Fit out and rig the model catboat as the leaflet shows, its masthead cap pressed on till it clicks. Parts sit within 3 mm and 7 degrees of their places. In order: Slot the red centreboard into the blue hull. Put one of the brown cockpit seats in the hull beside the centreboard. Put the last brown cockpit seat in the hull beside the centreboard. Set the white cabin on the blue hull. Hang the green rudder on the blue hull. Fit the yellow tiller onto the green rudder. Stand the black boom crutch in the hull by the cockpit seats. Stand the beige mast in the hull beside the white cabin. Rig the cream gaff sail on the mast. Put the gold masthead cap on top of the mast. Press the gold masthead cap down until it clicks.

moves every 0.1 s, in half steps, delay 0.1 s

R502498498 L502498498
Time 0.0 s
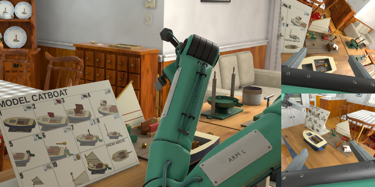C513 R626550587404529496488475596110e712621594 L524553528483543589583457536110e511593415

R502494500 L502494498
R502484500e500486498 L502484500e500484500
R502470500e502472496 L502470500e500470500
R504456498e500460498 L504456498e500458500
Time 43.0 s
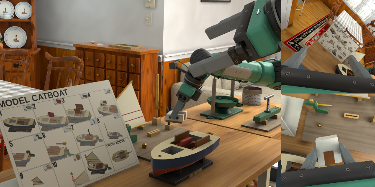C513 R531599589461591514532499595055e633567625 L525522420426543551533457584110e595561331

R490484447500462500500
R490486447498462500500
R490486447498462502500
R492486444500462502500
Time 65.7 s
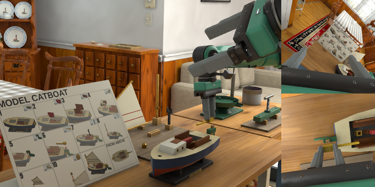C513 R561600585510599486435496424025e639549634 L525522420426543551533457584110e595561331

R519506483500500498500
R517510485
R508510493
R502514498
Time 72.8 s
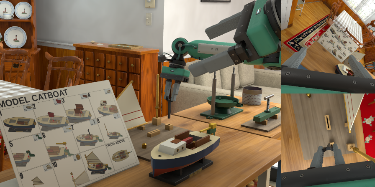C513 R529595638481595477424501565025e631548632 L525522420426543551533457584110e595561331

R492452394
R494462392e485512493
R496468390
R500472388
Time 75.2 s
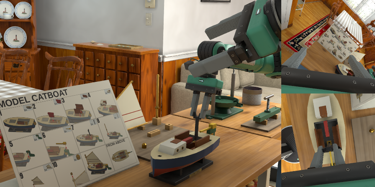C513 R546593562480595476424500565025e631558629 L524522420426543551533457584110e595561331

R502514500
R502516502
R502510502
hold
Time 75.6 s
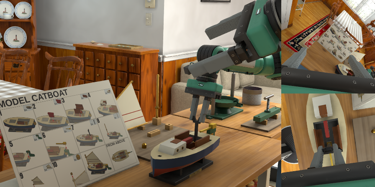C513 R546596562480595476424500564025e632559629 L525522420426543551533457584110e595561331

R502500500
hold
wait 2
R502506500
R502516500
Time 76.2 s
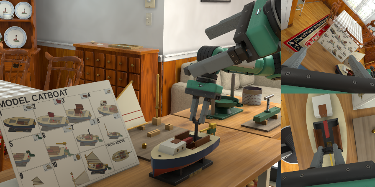C513 R546597562480595476424500564025e632559629 L525522420426543551533457584110e595561331

R502518500
R502514500500502498514
R502506500
R502502500500500500500
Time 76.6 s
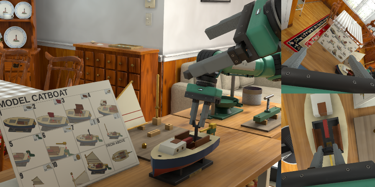C513 R546600562481595477424501565035e632560628 L525522420426543551533457584110e595561331

hold
R502496502
R506480504
R509460507
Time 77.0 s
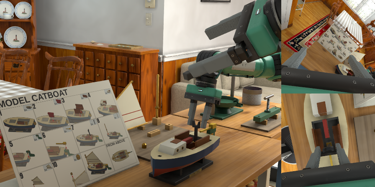C513 R546600563481595476424501565039e632559629 L525522420426543551533457584110e595561331

R509442519500502500500
R507436534500504500497
R500438558500508500500
R494446583500512500500
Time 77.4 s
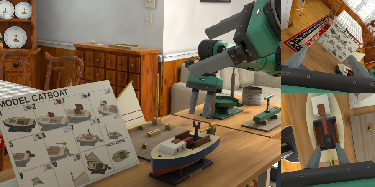C513 R547588568480595477425500566036e635552632 L525522420426543551533457584110e595561331

R487454599500514500500
R482464604500514500497
R478470606502516500500
R478472604502518500500
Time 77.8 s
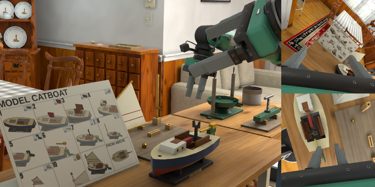C513 R545580586478595479431501573033e640546635 L525522420426543551533457584110e595561331

R478474604502518500500
R476476606500518500500
R474476606502518500500
R474478606502518500500
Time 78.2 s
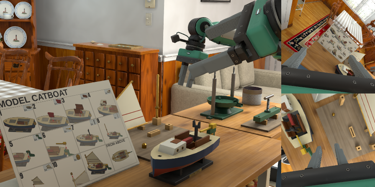C513 R539575611476595482443501582033e641542636 L525522420426543551533457584110e595561331

R472478604502518500500
R472478604502518500500
R472478604502518500500
R472480604502516500500
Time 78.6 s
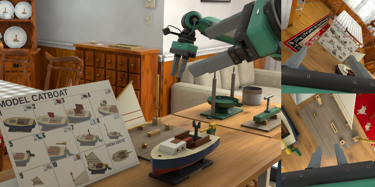C513 R533571630475596485452501588033e637541635 L525522420426543551533457584110e595561331

R470480605502516500500
R469480601502514500500
R471482588502512500500
R475486572502510500500
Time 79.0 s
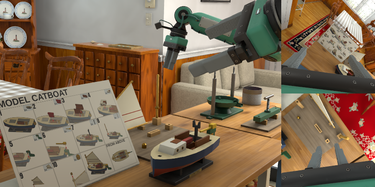C513 R526567655474596488463501593033e624540633 L525522420426543551533457584110e595561331

R483498547
R490506527
R495506508
R498500502
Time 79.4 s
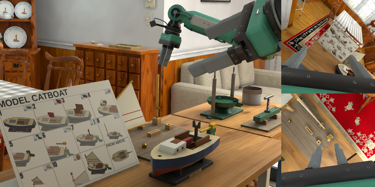C513 R523567664474596489466501594033e619539632 L524522420426543551533457584110e595561331

hold
hold
R502498498500502500500
hold
R500510496
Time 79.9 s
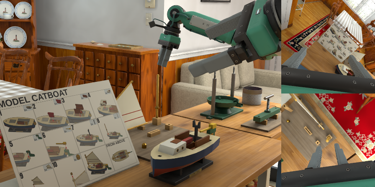C513 R522567664474596490467501594033e618539631 L525522420426543551533457584110e595561331

R495534492
R491554491500500502500
R489560491
R489554493
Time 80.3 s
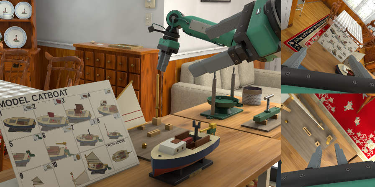C513 R521574663473596490467501594033e619541631 L525522420426543551533457584110e595561331

R492544495
R496532496
R498516498
R500506498
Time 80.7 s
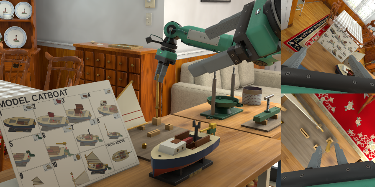C513 R519584663473596490467501594033e618545630 L524522420426543551533457584110e595561331

hold
hold
R502496498500500500467
hold
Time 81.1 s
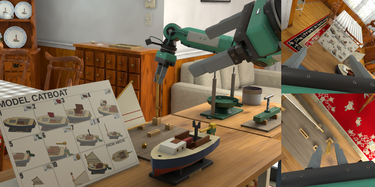C513 R519585663473596490467500594033e618545630 L525522420426543551533457584110e595561331

hold
hold
hold
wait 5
R502476498
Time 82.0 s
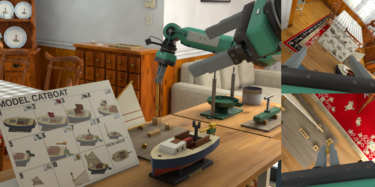C513 R519585662473596490467501594009e618545630 L525522420426543551533457584110e595561331

R502456496
R502438494
R501434486
R495434460
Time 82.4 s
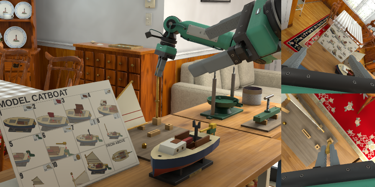C513 R518576662473596490467500594009e617543630 L525522420426543551533457584110e595561331

R489440433
R485448409
R484458395
R484466389e481514489
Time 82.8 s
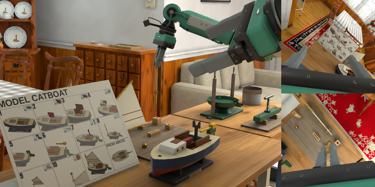C513 R515563644473596491467500594009e616541630 L525522420426543551533457584110e595561331

R486472389
R486476387
R488478387
R490482388
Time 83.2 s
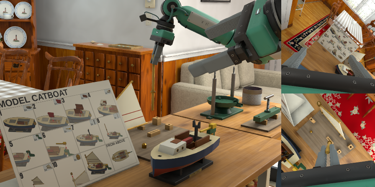C513 R512559624473596491467500594009e613543629 L524522420426543551533457584110e595561331

R490484386
R492484386
R493486384
R495488386
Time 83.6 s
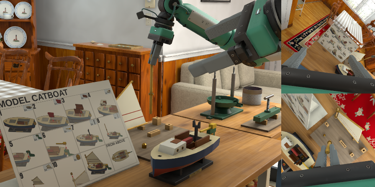C513 R509555597473596491467500594009e604545624 L524522420426543551533457584110e595561331

R497488386e460492479
R500488388e460488479
R504490387e454494471
R505492385e456488473
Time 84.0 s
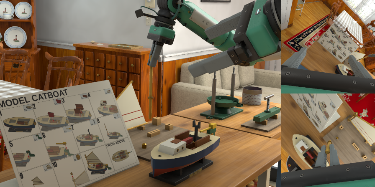C513 R509554573473596491467500594009e595544619 L525522420426543551533457584110e595562331

R507492385e454482471
R512496387498498502500e453490465
R516500389e455488465
R522502390e455484463
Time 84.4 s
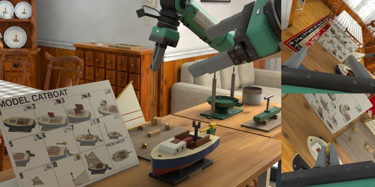C513 R510553549472596490467500594009e586541612 L524522420426543551533457584110e595561331

R528508392500500500500
R531518405
R531530428
R525538456
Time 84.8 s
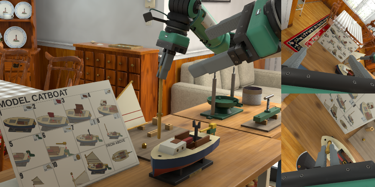C513 R515556531472596491467499594009e580540606 L524522420426543551533457584110e595562331

R517538481
R510524497
R504510502
hold
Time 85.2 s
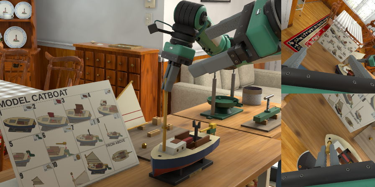C513 R518562526472596490467500594009e579545604 L524522420426543551533457584110e595561331

hold
hold
hold
R502498504
R502498506
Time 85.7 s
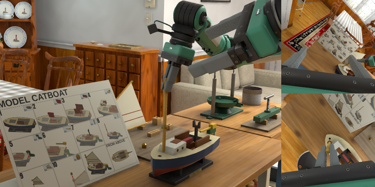C513 R517562526472596490467500594009e579545604 L524522420426543551533457584110e595562331

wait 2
R504498502
hold
R498502500
R488506495
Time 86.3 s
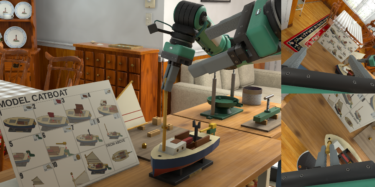C513 R517563527472596490467500594009e579545604 L525522420426543551533457584110e595562331

R485510493
R492510495
R500512498
R504516502
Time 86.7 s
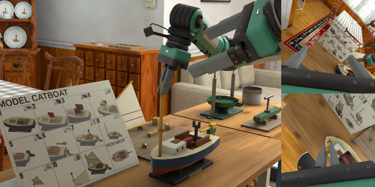C513 R515565525472596491467500594009e578545603 L524522420426543551533457584110e595562331

R504514504
hold
R502502502
hold
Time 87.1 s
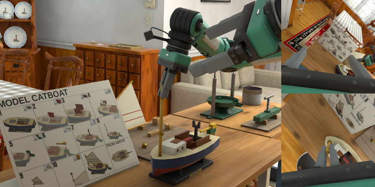C513 R515567526472596490467500594009e579547603 L525522420426543551533457584110e595562331

hold
hold
R502512502
R502526502
